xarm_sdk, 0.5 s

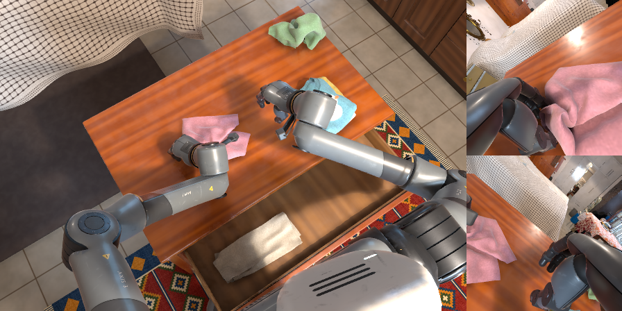R 520 -255 904, 9 -1 -100, 99 8 9, 41, tips 16 18 123, 26 75 125, 6 76 125, -15 76 121. L 562 -17 778, 1 0 -100, -93 -37 -1, 34, tips 17 -21 124, 26 -72 125, 6 -72 125, -15 -73 121. Base. Camera 144 73 1834, 32 -17 -93, -50 -86 -1
right.set_servo_cartesian([520.1, -254.5, 903.6, 174.8, 0.7, 94.6])
right.set_gripper_position(362)
right.move_thumb(16.4, 18.2, 123.3)
right.move_index(26.1, 75.5, 125.0)
right.move_middle(5.6, 75.7, 124.5)
right.move_ring(-15.1, 75.6, 121.3)
left.set_servo_cartesian([561.6, -16.6, 778.2, -179.5, -0.2, -68.0])
left.set_gripper_position(304)
left.move_thumb(16.8, -21.1, 123.6)
left.move_index(25.8, -71.9, 124.8)
left.move_middle(5.6, -72.0, 124.7)
left.move_ring(-14.9, -72.7, 121.0)
base.move(0.0, 0.0, 0.0)

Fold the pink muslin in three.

right.set_servo_cartesian([519.9, -254.1, 903.4, 174.8, 0.7, 94.6])
right.set_gripper_position(360)
right.move_thumb(16.5, 18.0, 123.3)
right.move_index(26.0, 74.7, 124.9)
right.move_middle(5.6, 74.9, 124.5)
right.move_ring(-15.1, 75.7, 121.3)
left.set_servo_cartesian([561.1, -16.1, 773.8, -179.5, -0.2, -68.1])
left.set_gripper_position(0)
left.move_thumb(18.8, -47.9, 116.0)
left.move_index(24.5, -55.9, 120.7)
left.move_middle(5.6, -63.0, 121.9)
left.move_ring(-14.5, -64.3, 121.0)
base.move(0.1, 0.0, 0.0)
